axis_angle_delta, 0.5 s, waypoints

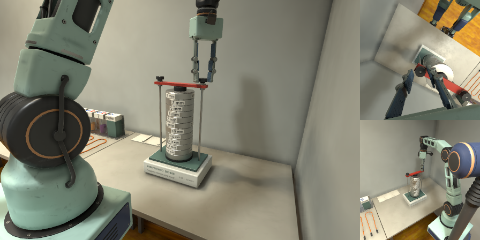R 518 -141 402, -1 0 -100, -63 77 0, 43. Base. Camera -173 -297 465, 90 31 -31, 33 -94 2

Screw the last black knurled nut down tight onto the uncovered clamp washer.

position: 0.0 0.0 0.0; rotation: 0.01 -0.01 1.00 48.3
